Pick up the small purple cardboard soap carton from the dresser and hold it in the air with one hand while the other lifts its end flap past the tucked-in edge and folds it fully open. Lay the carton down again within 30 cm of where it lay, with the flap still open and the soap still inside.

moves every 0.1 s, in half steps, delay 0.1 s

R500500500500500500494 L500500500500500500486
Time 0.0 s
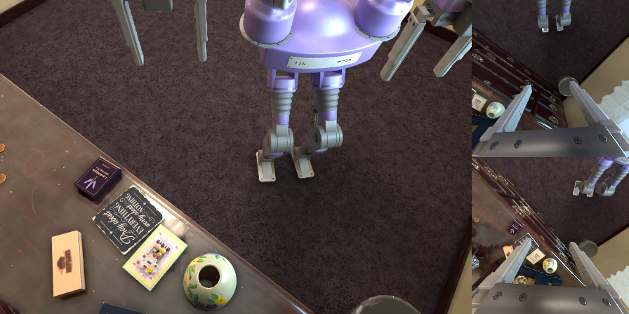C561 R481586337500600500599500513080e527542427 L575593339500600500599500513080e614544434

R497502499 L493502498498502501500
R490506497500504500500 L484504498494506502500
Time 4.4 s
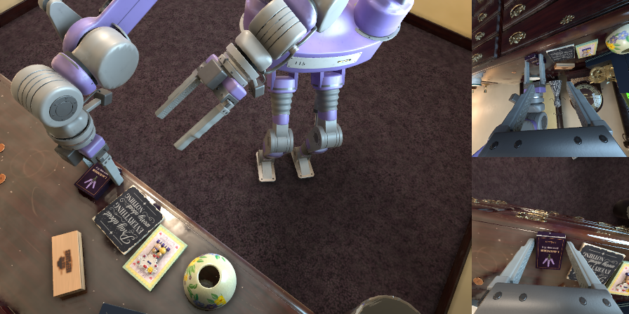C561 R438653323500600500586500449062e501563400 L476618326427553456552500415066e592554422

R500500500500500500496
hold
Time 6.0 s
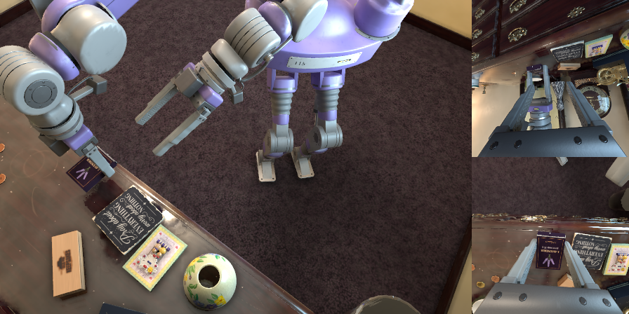C561 R439639322506600505573499431054e500564399 L463623325427553456552500415066e583561418

R517446489507532491500 L456520496
R517456489506528493500 L464516496
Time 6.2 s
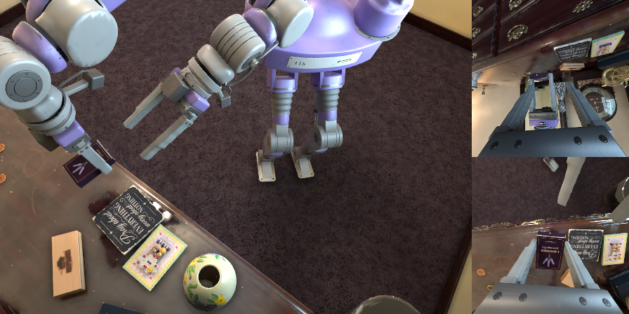C561 R441633321510599507564499423054e499566398 L458625324427553456552500415066e579564416

R515468490506522493500 L471512498
R514478491504516494500 L480508499
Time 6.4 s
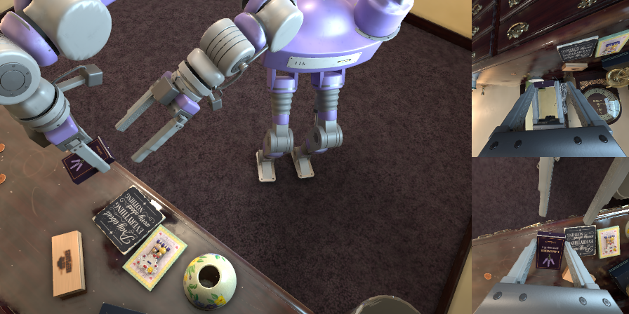C561 R443630320513599509557500418054e498567397 L455626324427553456552500415066e577567415

R510486492501510497500 L487506499
hold
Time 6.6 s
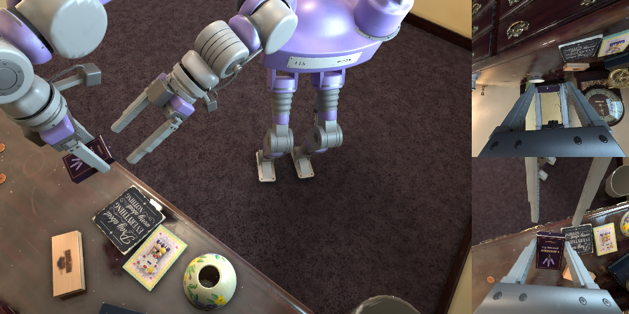C561 R444628319515599509553499415054e498568396 L453627324427553456552500415066e576568415

R502498499500502500500 L498500501
hold
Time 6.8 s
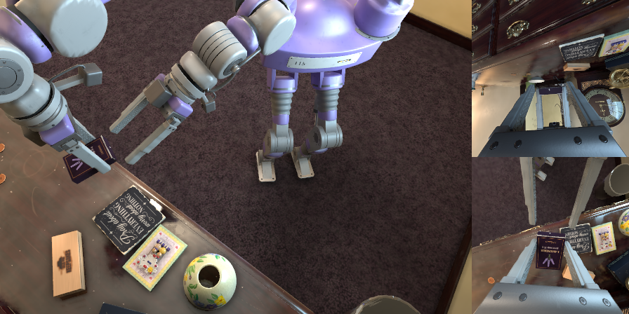C561 R444628319515599508552499415054e498568396 L453627324427553456552500415066e576568415

hold
L493502494499500498497
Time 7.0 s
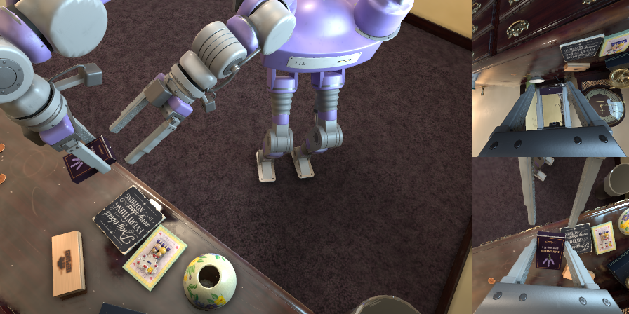C561 R444628319515598509552499415054e498568396 L453627324427553456552500415066e576568415

L488504490499500498496
L484504491
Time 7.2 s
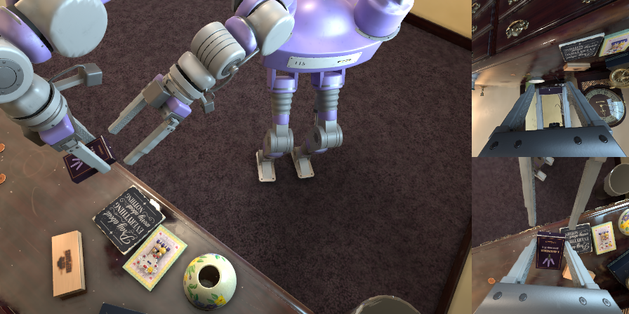C561 R444628319515599508552499415054e498568396 L451628323428553456552500415062e574570414

L486502492
L492502495
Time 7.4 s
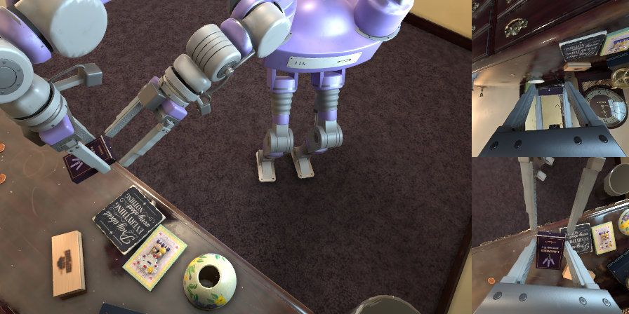C561 R444628319515599509552499415054e498568396 L450628322428553456552500415062e573571414

hold
hold
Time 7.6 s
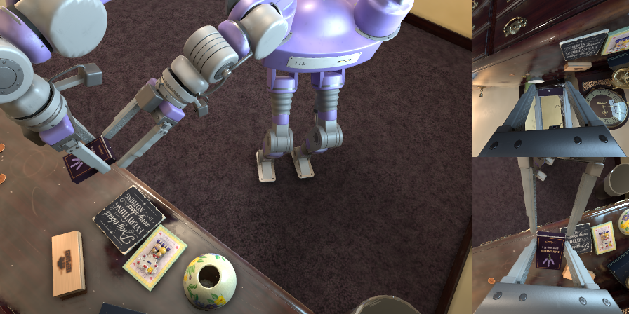C561 R444628319515599509552499415054e498568396 L449628322428553456552500415062e573572413

L500500500500500500497
L500500500500500500496
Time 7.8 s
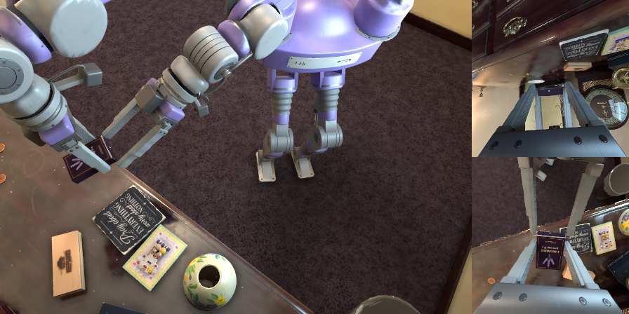C561 R444628319515599509552499415054e498568396 L449628322428553455552500415060e573572413

hold
L500500500500500500497
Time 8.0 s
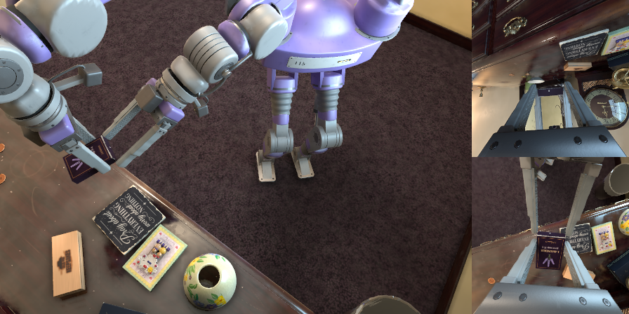C561 R444628319515599509552499415054e498568396 L449628322428553455552500415058e573572413

hold
L500500500500500500497
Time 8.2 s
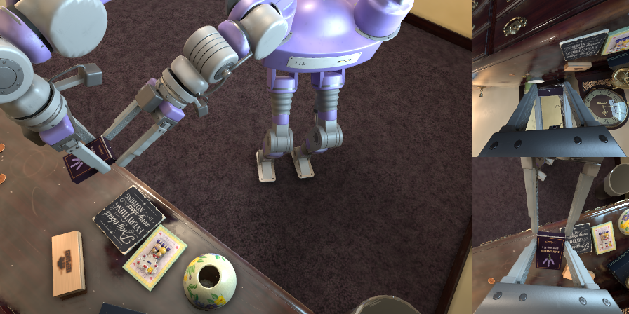C561 R444628319515599508552499415054e498568396 L449628322428553456552500415055e573572413

hold
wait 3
L504496500
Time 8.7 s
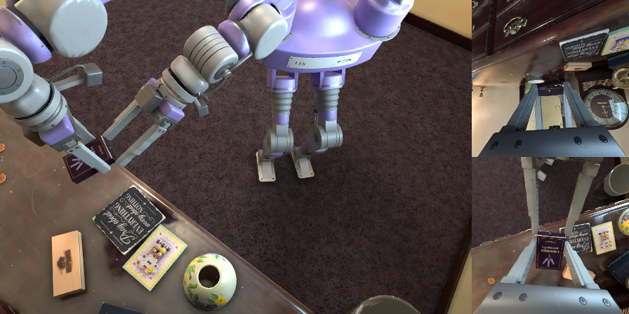C561 R444628319515599508552499415054e498568396 L449628322428553456552500415054e573572413

L508494503
L510490505
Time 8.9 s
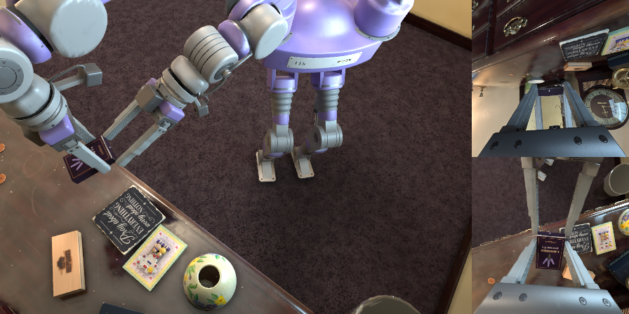C561 R444628319515598509552499415054e498568396 L450628322428553456552500415054e573571414

L508488505
L505484502
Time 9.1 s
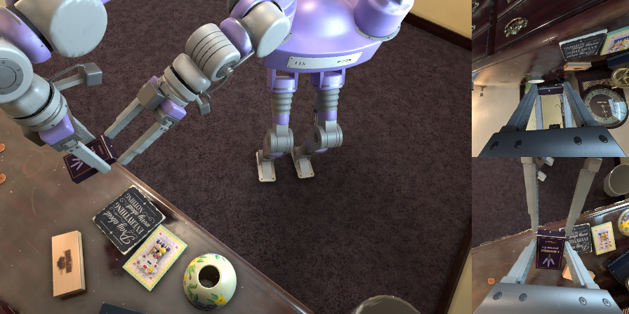C561 R444628319515598508552499415054e498568396 L451627322428553456552500415054e574570414

L503482501
L499480498
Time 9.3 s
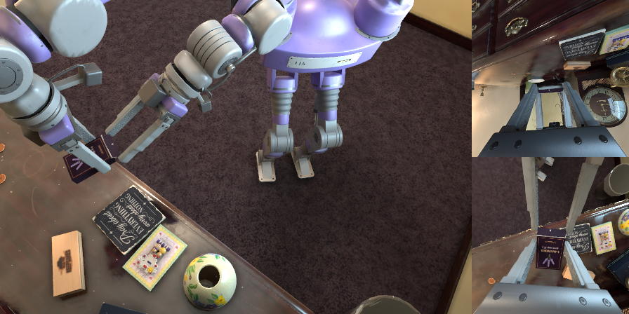C561 R444628319515598509552499415054e498568396 L451625323428553456552500415054e575569415

L497482497
L493484494
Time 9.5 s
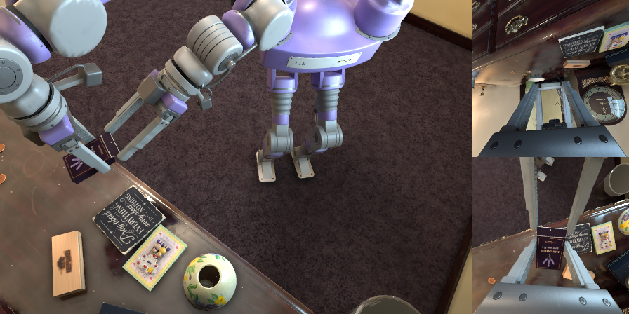C561 R444628319515598509552500415054e498568396 L451623323428553456552499415054e575569415

L491488493
L489492493
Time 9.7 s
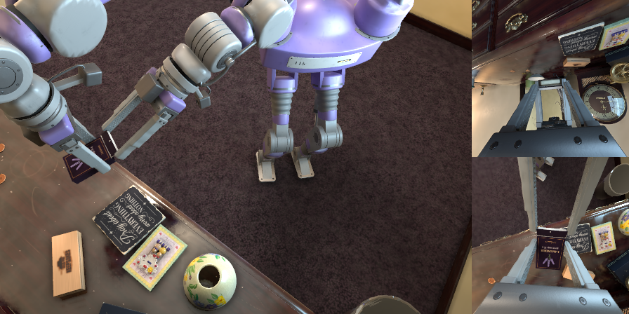C561 R444628319515598508552499415054e498568396 L450622322428553456552500415054e574570414

L491494493
R501500502 L494496496
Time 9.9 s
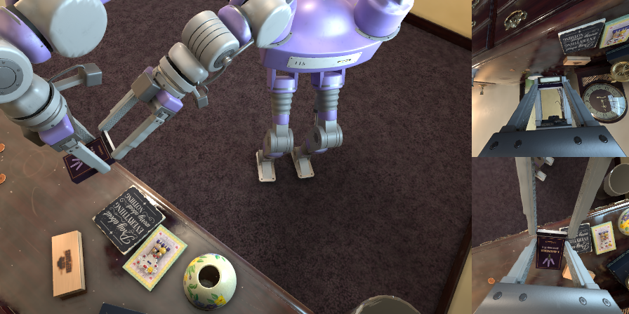C561 R444628319515598508552499415054e498568396 L449621321428553456552500415054e573571414

hold
hold
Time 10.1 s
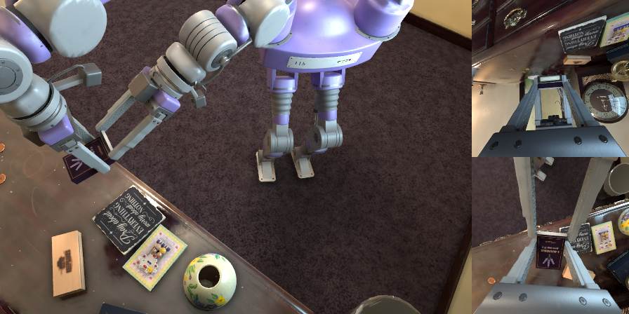C561 R444628319515599508552499415054e498568396 L448621321428553456552500415054e573571414

L499500498498500501512
hold
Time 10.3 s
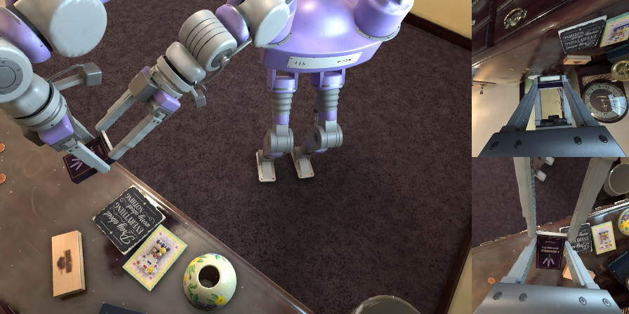C561 R444628319515599508552499415054e498568396 L448621321428553456552500415054e573571414

hold
hold
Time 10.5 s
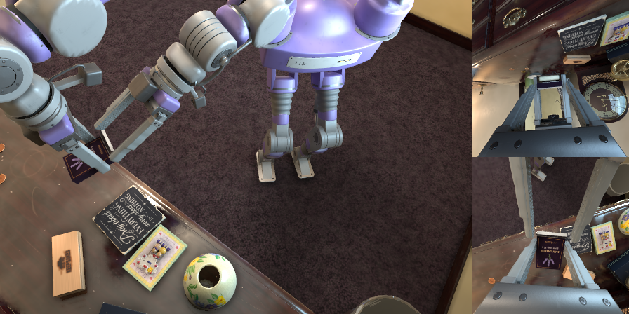C561 R444628319515599509552499415054e498568396 L448621321428553456552499415066e573571414

R497500497500498500500 L503498503
R490504495500496500500 L514496508
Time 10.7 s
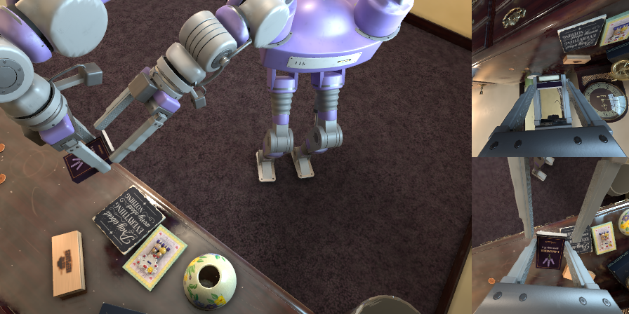C561 R444628319515599509553499415054e497568396 L449621321428553456552499415066e573571414

R483512494497490503500 L530492512
R476520494496484506500 L547484516
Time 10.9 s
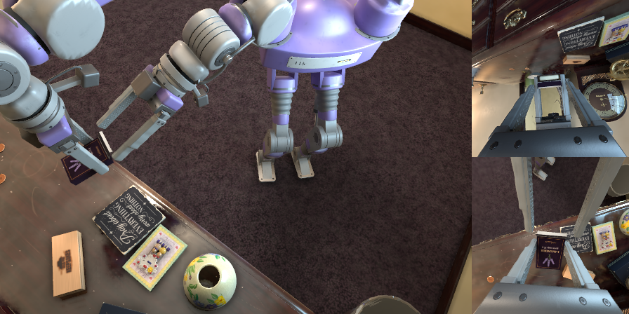C561 R442629318514599508555499417054e497570395 L451620322428553455552499415066e576568415

R474530499494476507500 L561476513
R475542503492472507500 L569472506
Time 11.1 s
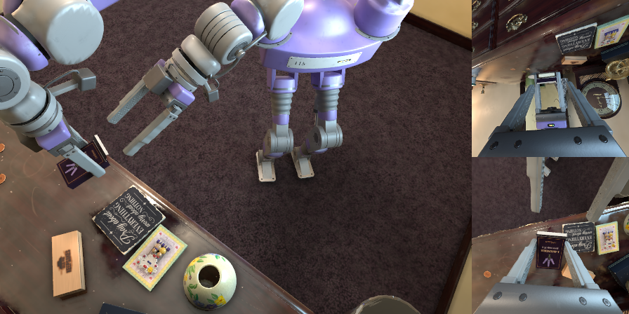C561 R439632318511599507562499422054e496570395 L458617324428553455552499415066e581562418

R480548503491470510500 L565472501
R484546504491470510500 L553474499
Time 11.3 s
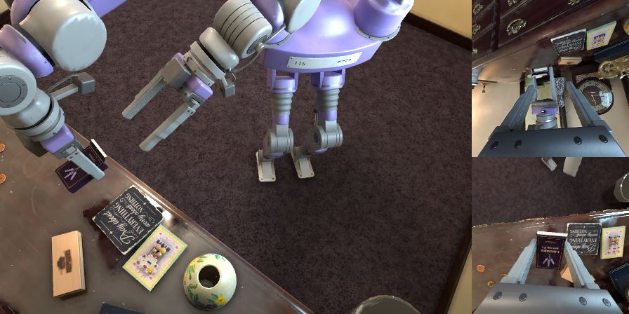C561 R437637318507600505571499429054e497568396 L465614324428553455552499415066e586558420

R489542504492474507500 L542480497
R493540503494476507500 L526486496
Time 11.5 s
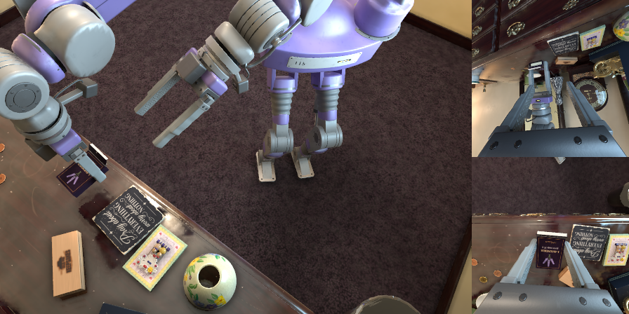C561 R436642319504600502578499437054e498566398 L470612324428553455552499415066e589556421

R494534502494480507500 L514492497
R496530501495482504500
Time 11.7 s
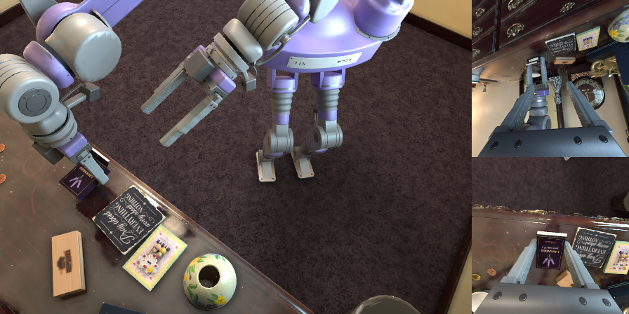C561 R435646319501600500582499443054e499565398 L471611324428553456552499415066e590555421

R497528503497486503500
R498528501
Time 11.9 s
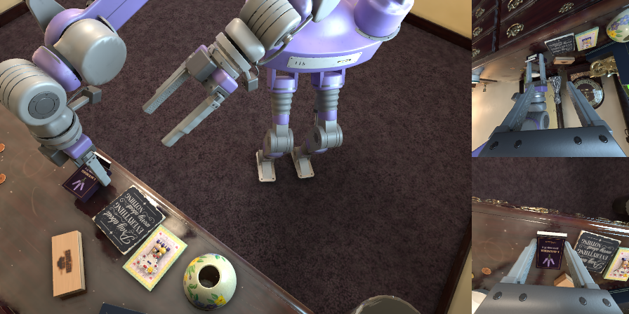C561 R435649319500600499585500448054e499565398 L472611324428553456552499415066e590555421

R500524500498498501500
R500518500 L500500500
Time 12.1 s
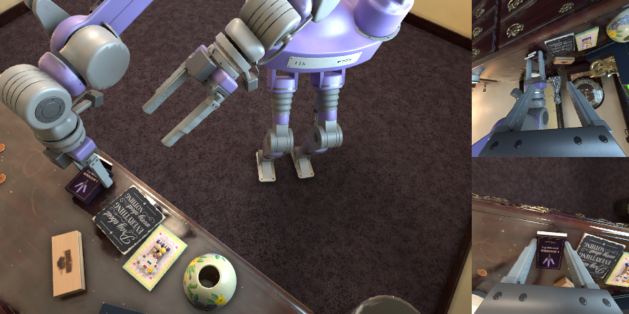C561 R435652319500600499586500449054e499565398 L472611324428553456552499415066e590555421

R500512500
hold
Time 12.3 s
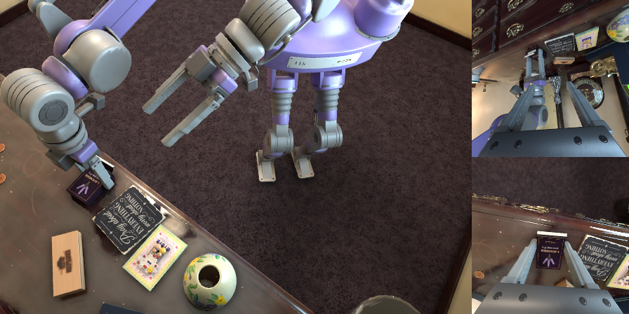C561 R435653319500600498586499449054e499566398 L472611324428553456552499415066e590555421

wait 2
R500500500500500500518
hold
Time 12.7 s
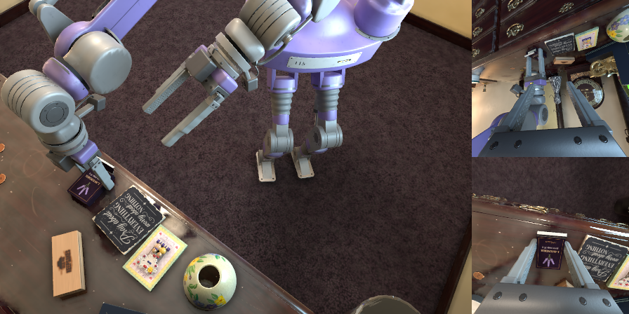C561 R435653319500600498586499449054e499566398 L472611324428553456552499415066e590555421

hold
hold
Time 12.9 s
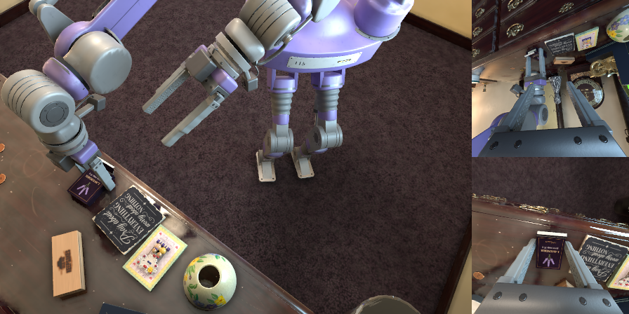C561 R435653319500600498586499449071e499566398 L472611324428553456552499415066e590555421

hold
hold
R500492500
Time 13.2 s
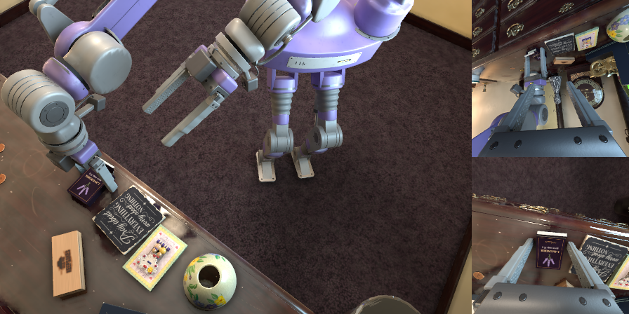C561 R435653319500600498586499449072e499566398 L472611324428553456552499415066e590555421

R500480500
R501460502
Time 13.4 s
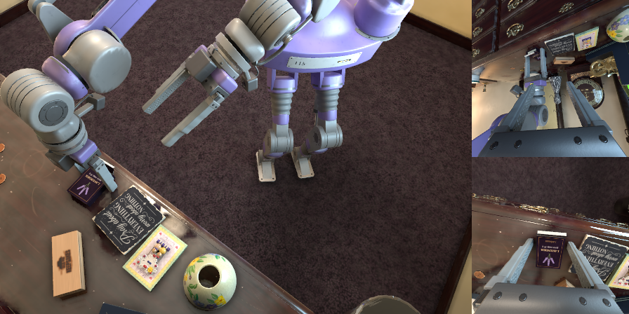C561 R435651319500600498586499449072e499565398 L472611324428553456552499415066e590555421

R503436503
R507422508
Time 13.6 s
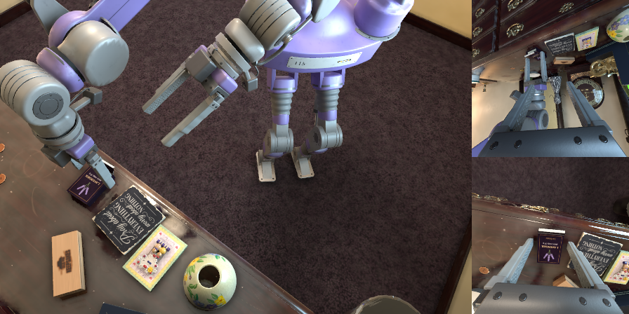C561 R435645319500600498586499449072e500564400 L472611324428553456552499415066e590555421

R513420512
R516432513
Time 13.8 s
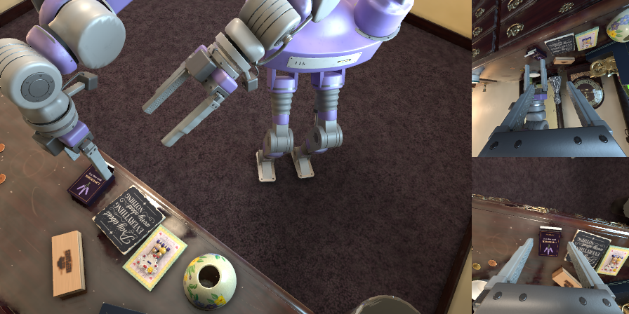C561 R437636321500600498586499449072e502561402 L472611324428553456552499415066e590555421

R513454512
R509476507
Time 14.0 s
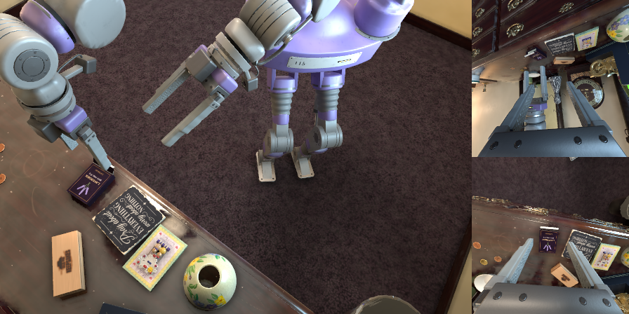C561 R438631322500600498586499449072e503559404 L472611324428553456552499415066e590555421

hold
hold
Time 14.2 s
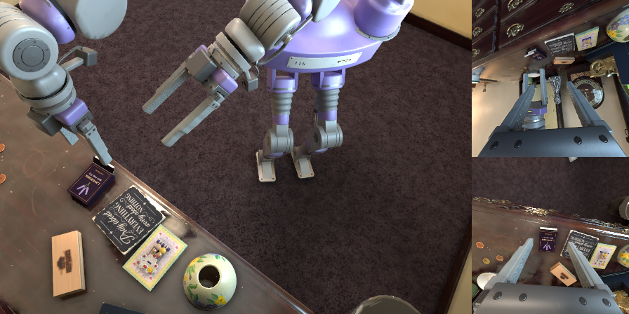C561 R439630322500600498586499449072e504558404 L472611324428553456552499415066e590555421

hold
R501500502
hold
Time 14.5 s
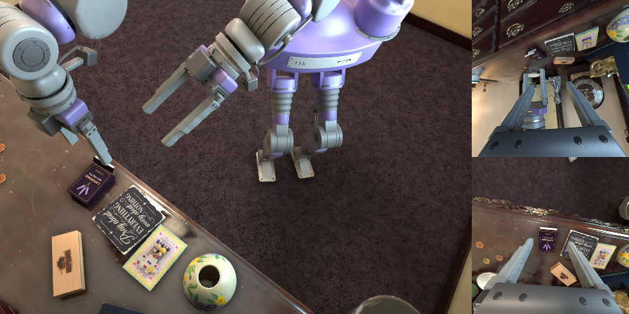C561 R439630322500600498586499449072e504558404 L472611324428553456552499415066e590555421

hold
hold
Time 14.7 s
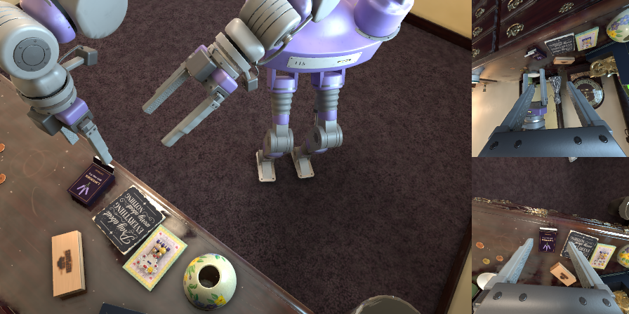C561 R439630322500600498586499449072e504558404 L472611324428553456552499415066e590555421

hold
hold
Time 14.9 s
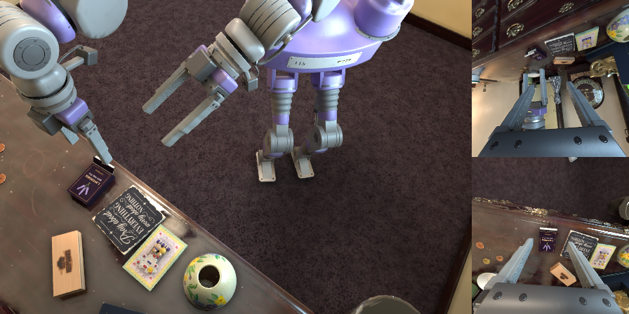C561 R439630322500600498586499449072e504558404 L472611324428553456552499415066e590555421

hold
hold
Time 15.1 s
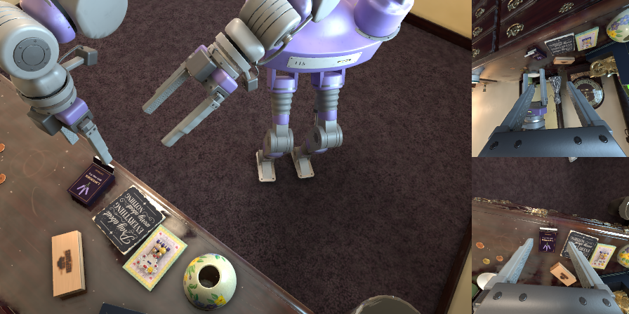C561 R439630322500600498586499449072e504558404 L472611324428553456552499415066e590555421

hold
hold
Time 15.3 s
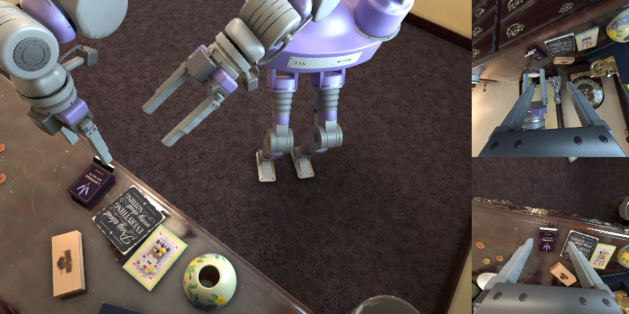C561 R439630322500600498586499449072e504558404 L472611324428553456552499415066e590555421

done
